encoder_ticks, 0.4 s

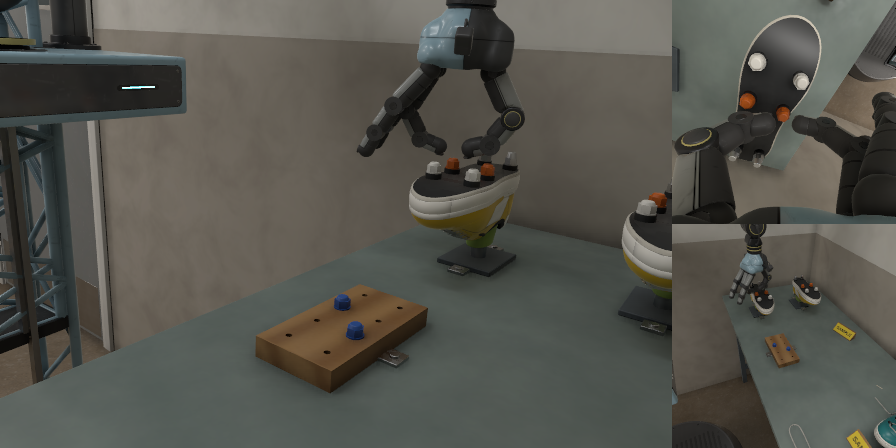R joints -75 41 -52 113 44 48 162, 546 346 962, 0 0 -100, -96 -28 0, 18, tips 0 -22 159, 30 109 169, 0 19 160, -30 111 168. Torso joints 524. Camera 819 -349 1083, -52 80 -30, 83 55 6
1196,2510,1460,3338,2548,2593,3887,18,0,-22,159,30,109,169,0,19,160,-30,111,168,524

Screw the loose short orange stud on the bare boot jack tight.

1155,2472,1401,3319,2500,2652,3923,50,0,-40,162,30,124,157,0,37,163,-30,124,158,524
